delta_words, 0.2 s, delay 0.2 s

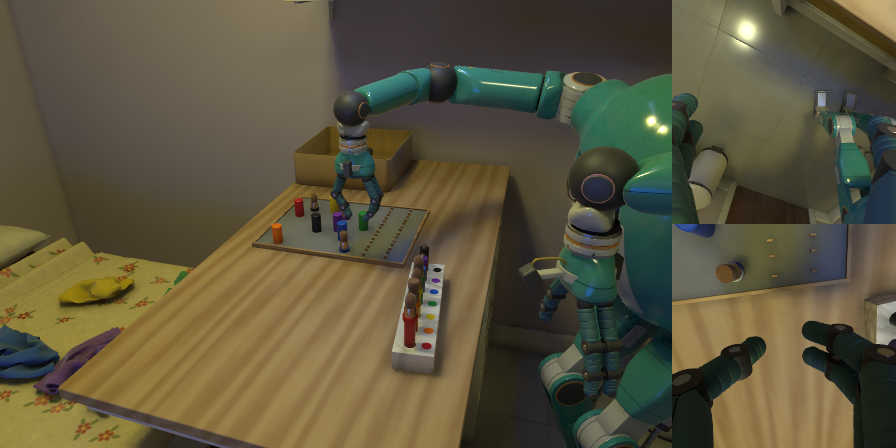R 27 488 1060, 3 100 -1, 91 -3 -41, 28, tips 0 -23 146, 12 22 147, -12 22 147. L 290 456 544, 0 100 0, -8 0 100, 126, tips 0 75 145, 12 -74 147, -12 -74 147. Camera 1411, -2 44 90, 100 4 0

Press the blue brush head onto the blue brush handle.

R left 32 down 51 away 66 tipaway 1 tipleft 1 close 1t500501499i500500500m500500500 L right 0 tipaway 0
